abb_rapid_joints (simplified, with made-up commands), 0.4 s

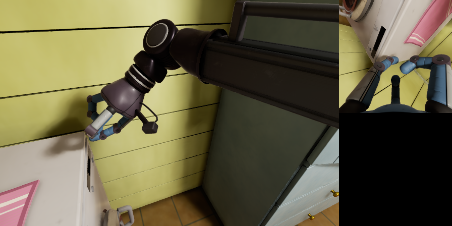R joints -76 123 164 41 -72 -70, 91 818 939, -53 45 -72, -55 47 70, 9, tips 0 0 147, 16 9 108, -16 10 108. Torso joints 636. Camera -72 534 1196, 72 40 -57, 50 -87 1
MoveAbsJ [-76.4,123.1,163.6,40.7,-71.5,-70.0], v10, fine, tool0;
g_MoveTo 9.5;
Set_thumb [0.0,-0.1,146.9];
Set_index [16.4,9.4,108.3];
Set_middle [-16.5,9.8,107.8];
Set_torso [636.4];

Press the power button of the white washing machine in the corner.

MoveAbsJ [-76.5,123.2,163.7,40.1,-71.7,-69.6], v150, fine, tool0;
Set_thumb [0.0,0.3,146.7];
Set_index [16.0,9.5,108.5];
Set_middle [-16.6,9.9,107.8];
Set_torso [595.5];
